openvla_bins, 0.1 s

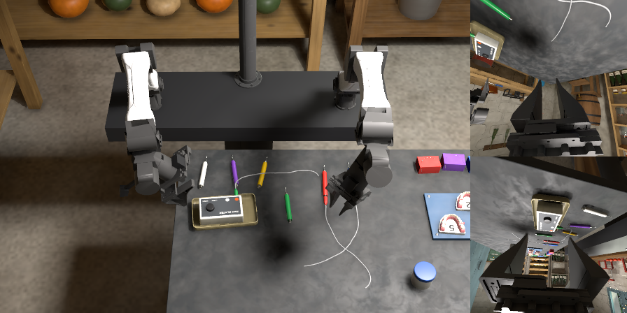R -141 93 1677, 64 41 65, -12 -78 61, 75. L 250 126 1550, -49 77 41, 73 62 -29, 27. Camera 1496, -2 -62 -78

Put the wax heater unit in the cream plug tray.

done
